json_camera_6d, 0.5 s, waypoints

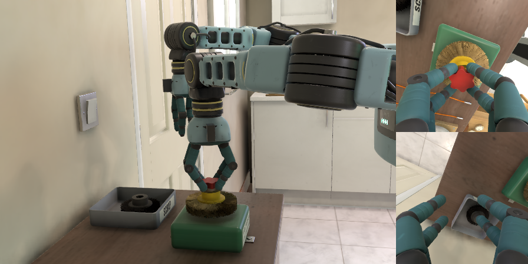R -28 -11 1080, 4 98 20, 22 18 -96, 45, tips 19 -31 131, 19 30 131, -19 31 131, -19 -30 130. L 24 98 869, 4 98 20, 99 -6 8, 12, tips 19 14 131, 19 -14 130, -19 -16 131, -19 15 130. Base. Camera 394, -4 -98 -20
{"right": {"position": [-0.028, -0.011, 1.080], "rotation": [0.975, -0.085, 0.205, 0.218, 0.184, -0.959], "gripper": 0.045, "thumb": [0.019, -0.031, 0.131], "index": [0.019, 0.030, 0.131], "middle": [-0.019, 0.031, 0.131], "ring": [-0.019, -0.030, 0.130]}, "left": {"position": [0.024, 0.098, 0.869], "rotation": [-0.093, -0.198, 0.976, 0.995, -0.058, 0.083], "gripper": 0.012, "thumb": [0.019, 0.014, 0.131], "index": [0.019, -0.014, 0.130], "middle": [-0.019, -0.016, 0.131], "ring": [-0.019, 0.015, 0.130]}, "base": [0.000, 0.000, 0.000]}

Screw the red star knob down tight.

{"right": {"position": [-0.027, -0.011, 1.079], "rotation": [0.976, -0.084, 0.202, 0.214, 0.186, -0.959], "gripper": 0.045, "thumb": [0.019, -0.031, 0.131], "index": [0.019, 0.030, 0.131], "middle": [-0.019, 0.032, 0.131], "ring": [-0.019, -0.030, 0.130]}, "left": {"position": [0.024, 0.098, 0.869], "rotation": [0.633, -0.180, 0.753, 0.774, 0.104, -0.625], "gripper": 0.000, "thumb": [0.018, 0.004, 0.127], "index": [0.019, 0.001, 0.124], "middle": [-0.019, 0.002, 0.123], "ring": [-0.019, -0.001, 0.124]}, "base": [0.000, 0.000, 0.000]}
